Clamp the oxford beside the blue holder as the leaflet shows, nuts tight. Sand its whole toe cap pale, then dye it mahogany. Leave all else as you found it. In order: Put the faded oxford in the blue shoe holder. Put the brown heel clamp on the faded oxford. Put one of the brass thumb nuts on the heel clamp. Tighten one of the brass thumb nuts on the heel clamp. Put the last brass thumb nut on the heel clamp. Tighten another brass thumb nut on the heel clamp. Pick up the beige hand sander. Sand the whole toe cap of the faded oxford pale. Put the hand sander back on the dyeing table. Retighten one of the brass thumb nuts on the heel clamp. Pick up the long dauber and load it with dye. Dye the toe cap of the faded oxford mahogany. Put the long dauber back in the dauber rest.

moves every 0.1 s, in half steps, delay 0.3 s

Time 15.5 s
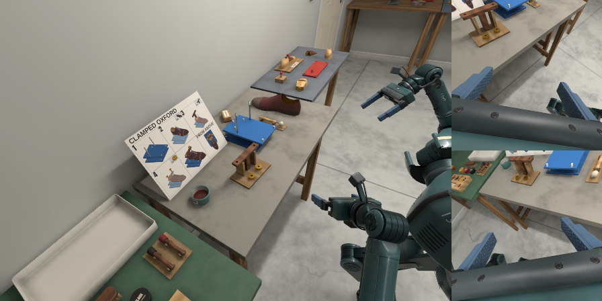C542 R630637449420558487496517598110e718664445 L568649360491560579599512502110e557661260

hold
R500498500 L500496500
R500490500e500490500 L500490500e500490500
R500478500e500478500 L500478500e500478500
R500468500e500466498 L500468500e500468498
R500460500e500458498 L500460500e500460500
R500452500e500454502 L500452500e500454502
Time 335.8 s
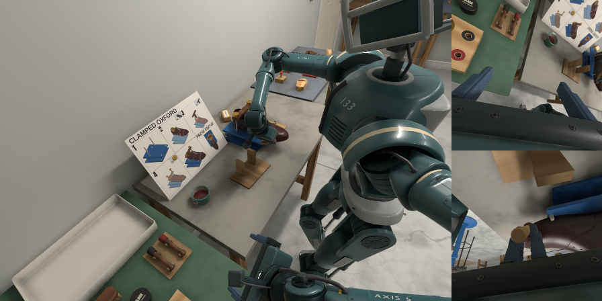C542 R534668453531585542420500560012e542596496 L500640312457569559548463579110e591573265

R530504502e502496502
R528504502e503500505
R528504504e505504507
R527504506e507506509
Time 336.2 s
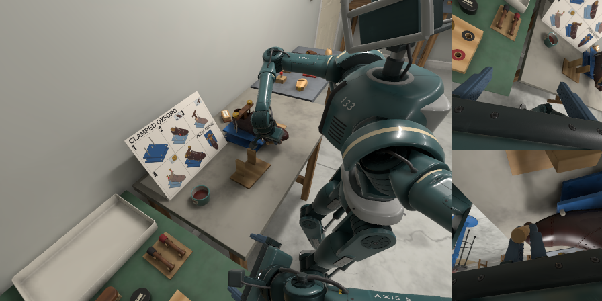C542 R540669452532585542420500560012e543596497 L500640312457569559548463579110e591573265

R523506505
R506502503
R488498500
R476494499
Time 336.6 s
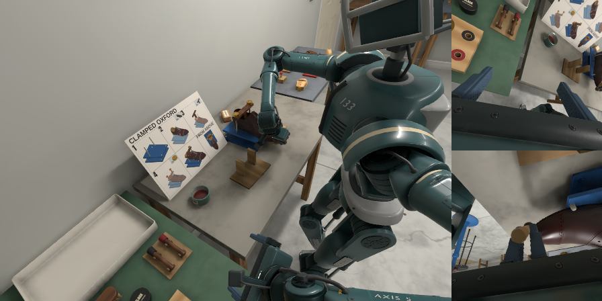C542 R546670452532585542420500560012e544597498 L500640312457569559548463579110e591573265

R472496498
R472496500
R471498502
R473498504
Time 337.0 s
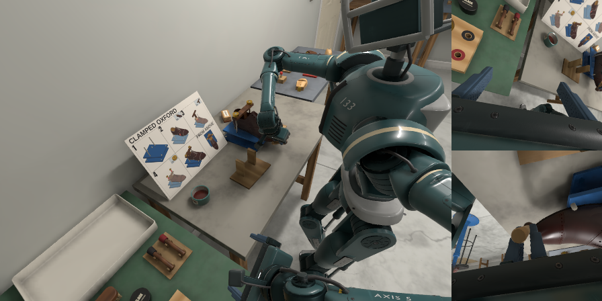C542 R544669452533585542421501561012e544597497 L500640312457569559548463579110e591573265

R473500504
R473500508
R473500508
R475498509
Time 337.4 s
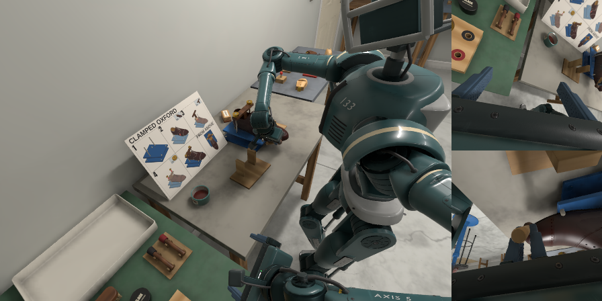C542 R539669452533585542421501561012e543596496 L500640312457569559548463579110e591573265

R474498511
R474500512
R476500513
R486500510
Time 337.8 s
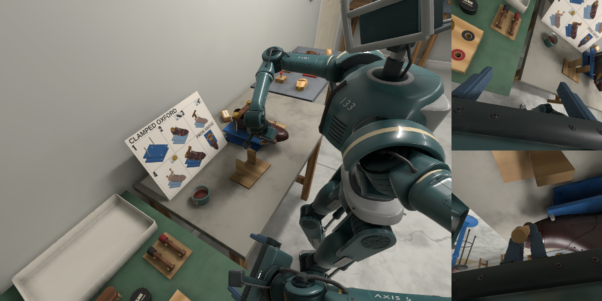C542 R532668453533585541421501561012e542596495 L500640312457569559548463579110e591573265

hold
hold
hold
R498496498505498497500e490494486
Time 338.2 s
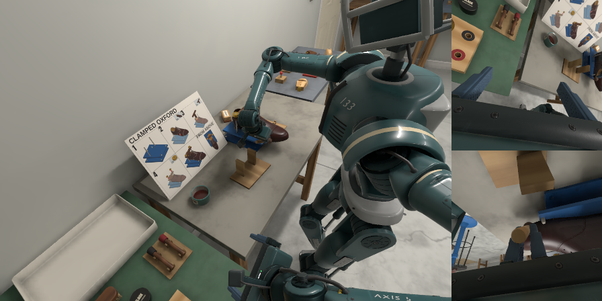C542 R528668455532585541420501561012e542596495 L500640312457569559548463579110e591573265

R495492489509498495500e480486469
R492490483511498495500e474482458
R493490481509500495500e477484460
R496492485506500497500
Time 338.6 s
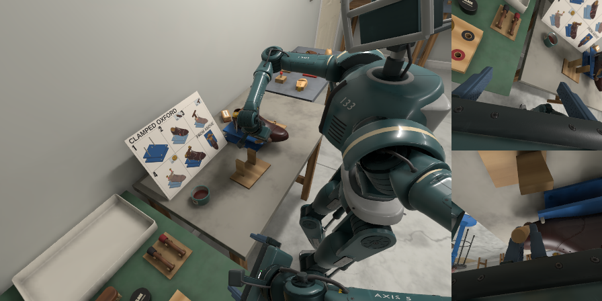C542 R528668455533584543420501560012e541595494 L500639312457569559548463579110e591573265

R499498492
R499498496500500498500
hold
R500500500
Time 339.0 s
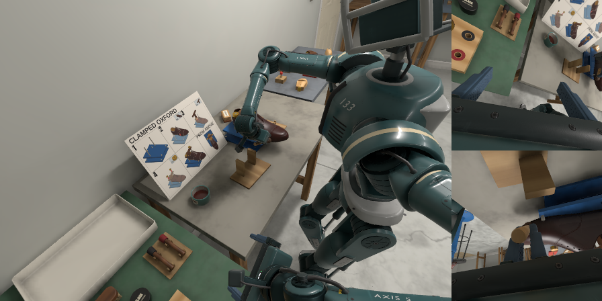C542 R527666451535580549420499560012e537592487 L500640312457569559548463579110e591574265

hold
R502498502
R505486505e503478505
R511470508e504458501
R518460515e512458514
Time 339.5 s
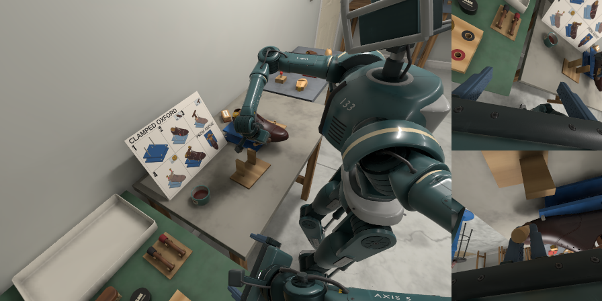C542 R526666451536580548420500560012e537592486 L500640312457569559548463579110e591573265

R527458520e520466527
R538470530
R546488535
R546496535
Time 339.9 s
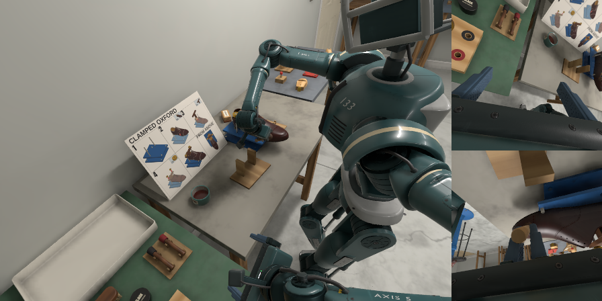C542 R529661453536580549420500560012e538585488 L500640312458569559548463579110e591573265

R542500532
R529508524
R516512514
R505514507
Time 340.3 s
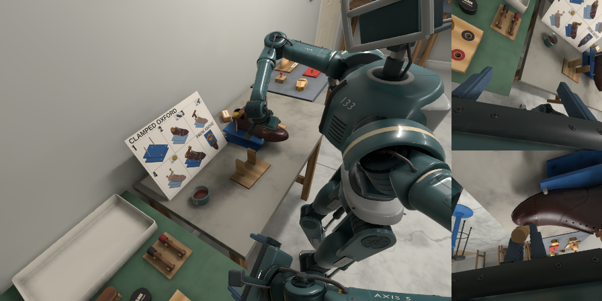C542 R538656460536580548420500560012e544582496 L500640312457569559548463579110e591573265

R499514504
R498510502493500505500
R498504500486500510500
R498504498482500516500
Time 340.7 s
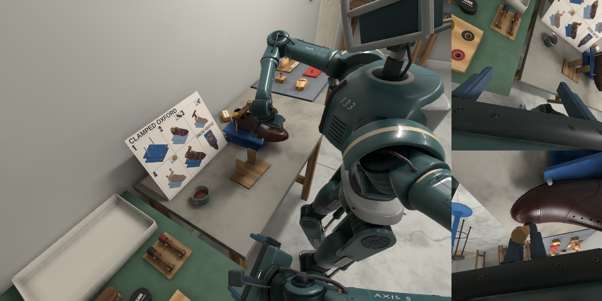C542 R542659463536580548420500560012e547583500 L500640312457569559548463579110e591573265

R498504498477500517500
R498506498473500520500
R496506497471500522500e560512551
R496506497473500522500
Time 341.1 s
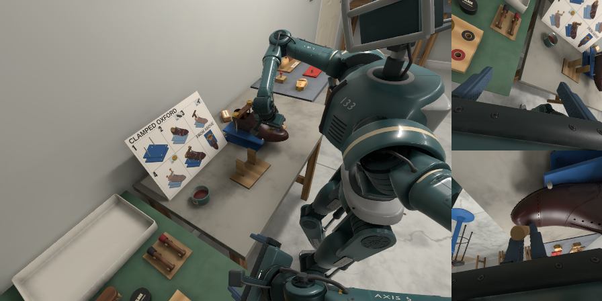C542 R542660463531585543420500560012e550583504 L500640312457569559548463579110e591573265

R496506497473500520500
R496506497473498520500
R498506498471498522500
R498506498473500520500
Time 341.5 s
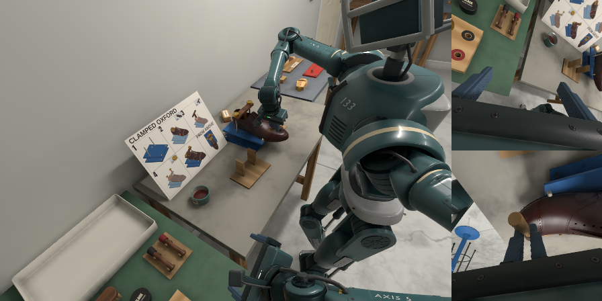C542 R542660463517596524420499560012e564585515 L500640312457569559548463579110e591573265

R498506498480500515500
R498506500489500509500
hold
R500504500498500502500
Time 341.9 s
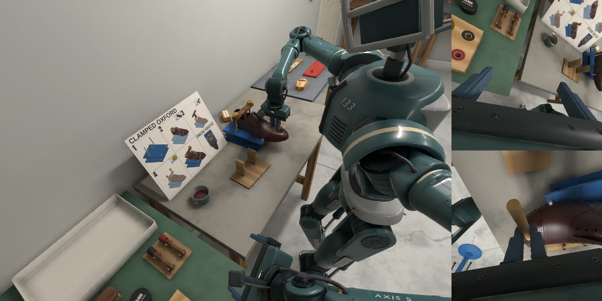C542 R541660463504600507420499560012e575587521 L500640312457569559548463579110e591573265

hold
R500500500
R500486502
R499470504498502500500
